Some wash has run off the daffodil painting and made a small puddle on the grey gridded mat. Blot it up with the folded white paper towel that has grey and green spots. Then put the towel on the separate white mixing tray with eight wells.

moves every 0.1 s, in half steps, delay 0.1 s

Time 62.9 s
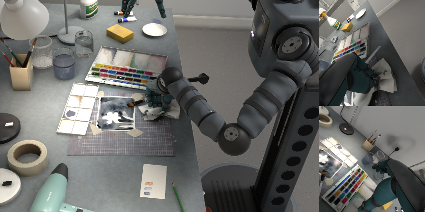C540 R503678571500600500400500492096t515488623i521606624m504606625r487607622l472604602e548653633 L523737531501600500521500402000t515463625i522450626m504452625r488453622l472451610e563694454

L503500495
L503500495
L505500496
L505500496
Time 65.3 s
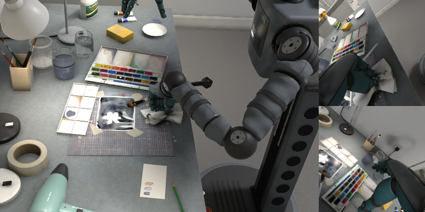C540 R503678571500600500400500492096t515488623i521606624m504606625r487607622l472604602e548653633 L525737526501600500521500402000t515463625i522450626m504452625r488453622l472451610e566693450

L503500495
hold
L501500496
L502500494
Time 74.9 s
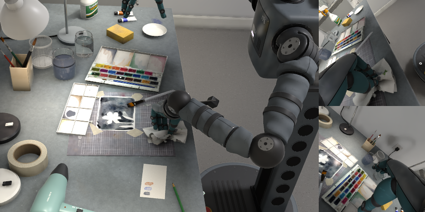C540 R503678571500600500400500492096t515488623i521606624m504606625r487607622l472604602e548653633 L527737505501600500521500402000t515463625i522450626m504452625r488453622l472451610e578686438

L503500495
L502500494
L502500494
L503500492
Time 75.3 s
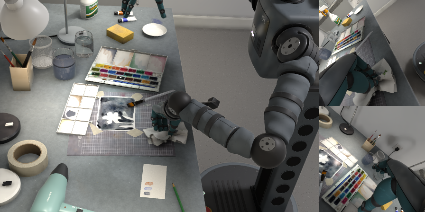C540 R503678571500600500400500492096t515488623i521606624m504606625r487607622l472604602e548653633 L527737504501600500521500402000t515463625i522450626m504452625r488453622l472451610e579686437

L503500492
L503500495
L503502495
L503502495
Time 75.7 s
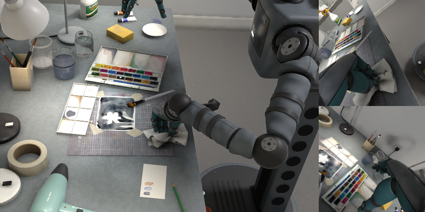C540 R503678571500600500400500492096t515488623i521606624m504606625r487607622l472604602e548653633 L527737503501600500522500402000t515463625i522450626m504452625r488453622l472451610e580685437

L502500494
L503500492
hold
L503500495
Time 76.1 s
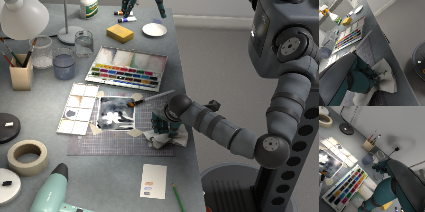C540 R503678571500600500400500492096t515488623i521606624m504606625r487607622l472604602e548653633 L528737501501600500522500402000t515463625i522450626m504452625r488453622l472451610e581685436

L503500495
L503502492
L502502494
L502500494e499492497
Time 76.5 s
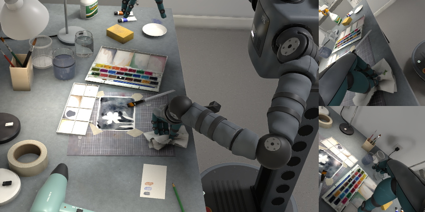C540 R503678571500600500400500492096t515488623i521606624m504606625r487607622l472604602e548653633 L528737500500600500521500402000t515463625i522450626m504452625r488453622l472451610e581684435

L503500492
hold
L503500495
L504500493
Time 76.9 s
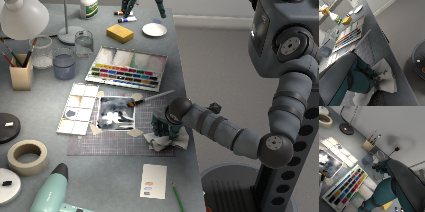C540 R503678571500600500400500492096t515488623i521606624m504606625r487607622l472604602e548653633 L528737499500600500521500402000t515463625i522450626m504452625r488453622l472451610e582683435

L504502493
L502502494
L502500494
L502500494
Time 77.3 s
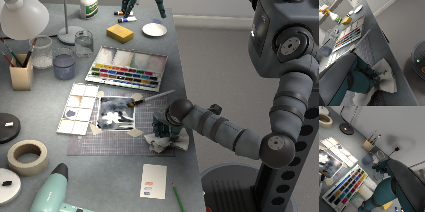C540 R503678571500600500400500492096t515488623i521606624m504606625r487607622l472604602e548653633 L528737498500600500522500402000t515463625i522450626m504452625r488453622l472451610e583682434

L502502494
L503502492
L504498493
L503488495
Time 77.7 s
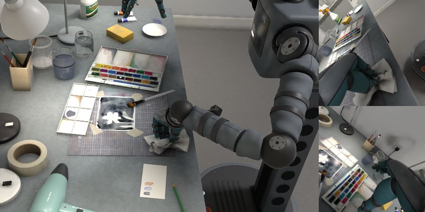C540 R503678571500600500400500492096t515488623i521606624m504606625r487607622l472604602e548653633 L528737496500600500521500402000t515463625i522450626m504452625r488453622l472451610e583682434

L503476499
L501460503
L499450509499496502500
L493452522499490502500
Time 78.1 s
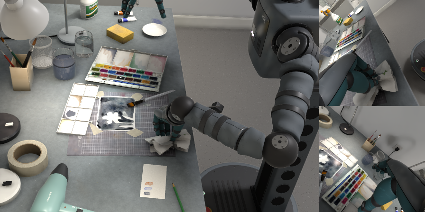C540 R503678571500600500400500492096t515488623i521606624m504606625r487607622l472604602e548653633 L529732496501600500522500402000t515463625i522450626m504452625r488453622l472451610e583680433

L487462534500482500500
L481476547501478498500
L479488553502474501500
L480494556502472501500
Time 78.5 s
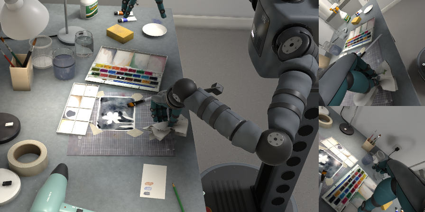C540 R503678571500600500400500492096t515488623i521606624m504606625r487607622l472604602e548653633 L525724502501600500533500406000t515463625i522450626m504452625r488453622l472451610e579680435

L481494554500472500500
L480494552500472500500
L480494549500474500500
L486496539500476500500
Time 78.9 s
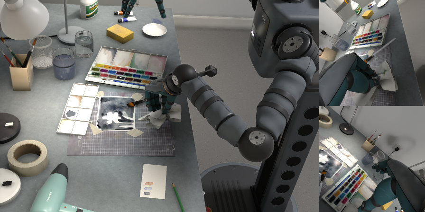C540 R503678571500600500400500492096t515488623i521606624m504606625r487607622l472604602e548653633 L520723516500600500554500416000t515463625i522450626m504452625r488453622l472451610e569686443

L492498526500480500500
L497498512
L501498503501498503500
hold
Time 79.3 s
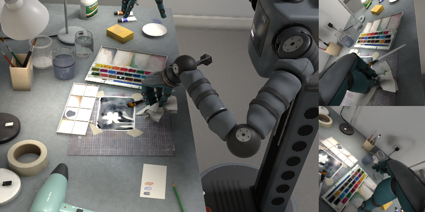C540 R503678571500600500400500492096t515488623i521606624m504606625r487607622l472604602e548653633 L518722520501600500563499422000t515463625i522450626m504452625r488453622l472451610e566687446

hold
L502500501
L504504512500506500500
L507506526500512500500
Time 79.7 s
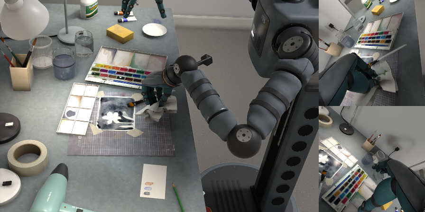C540 R503678571500600500400500492096t515488623i521606624m504606625r487607622l472604602e548653633 L518722521500600500563500422000t515463625i522450626m504452625r488453622l472451610e567687445

L510510540500516500500
L512514551500518500500
L511516555500518500500
L511520553500520500500
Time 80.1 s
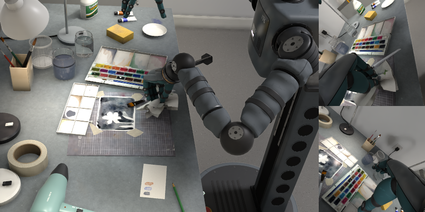C540 R503678571500600500400500492096t515488623i521606624m504606625r487607622l472604602e548653633 L520725529500600500554500416000t515463625i522450626m504452625r488453622l472451610e563690451

L507528540500518500500
L504536527500514500500
L503532514
L501522506
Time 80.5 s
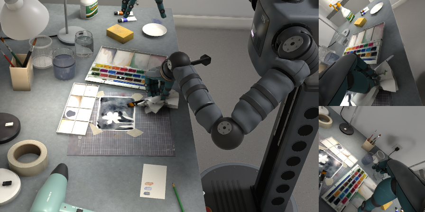C540 R503678571500600500400500492096t515488623i521606624m504606625r487607622l472604602e548653633 L521732538500600500542499409000t515463625i522450626m504452625r488453622l472451610e559694458

L502512501
L501506498
L501504498
L501504498
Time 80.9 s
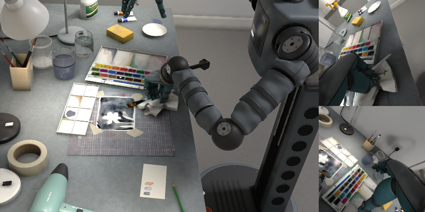C540 R503678571500600500400500492096t515488623i521606624m504606625r487607622l472604602e548653633 L521734539500600500542500409000t515463625i522450626m504452625r488453622l472451610e560695458

L503504499
hold
L501502498
L501502498
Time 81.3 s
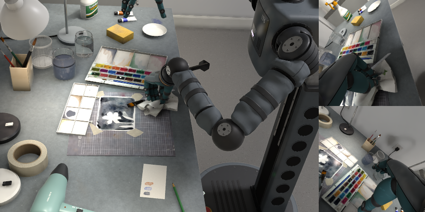C540 R503678571500600500400500492096t515488623i521606624m504606625r487607622l472604602e548653633 L521735539500600500542500409000t515463625i522450626m504452625r488453622l472451610e560695458

L503502499
L502502501
L502502501
L501502498
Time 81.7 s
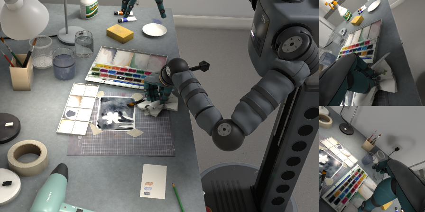C540 R503678571500600500400500492096t515488623i521606624m504606625r487607622l472604602e548653633 L521736539500600500542500409000t515463625i522450626m504452625r488453622l472451610e560695458

hold
hold
L503502499
hold
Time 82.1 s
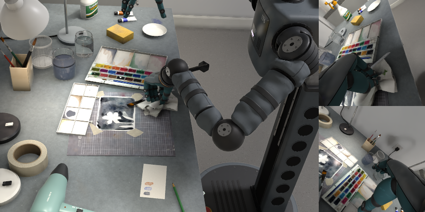C540 R503678571500600500400500492096t515488623i521606624m504606625r487607622l472604602e548653633 L521736539500600500542500409000t515463625i522450626m504452625r488453622l472451610e560695458

hold
hold
hold
L503502499
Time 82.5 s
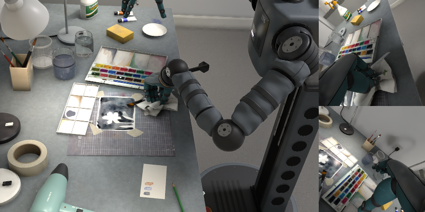C540 R503678571500600500400500492096t515488623i521606624m504606625r487607622l472604602e548653633 L521737539500600500542500409000t515463625i522450626m504452625r488453622l472451610e560696458

hold
L501502498
hold
hold
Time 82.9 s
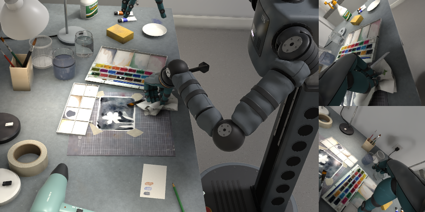C540 R503678571500600500400500492096t515488623i521606624m504606625r487607622l472604602e548653633 L521737539500600500542500409000t515463625i522450626m504452625r488453622l472451610e560696458

hold
L502500497
hold
L503500495
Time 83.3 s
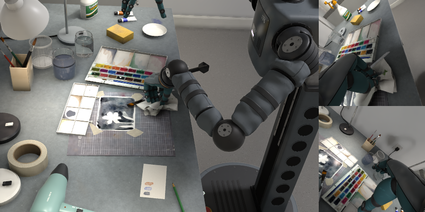C540 R503678571500600500400500492096t515488623i521606624m504606625r487607622l472604602e548653633 L521737539500600500542500409000t515463625i522450626m504452625r488453622l472451610e561696458

L504500493
L503500492
L502500494
L502500494
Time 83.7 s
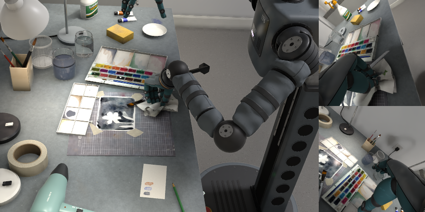C540 R503678571500600500400500492096t515488623i521606624m504606625r487607622l472604602e548653633 L521737538500600500542500409000t515463625i522450626m504452625r488453622l472451610e561695457

L503500495
L503500495
L502500494
L502500494
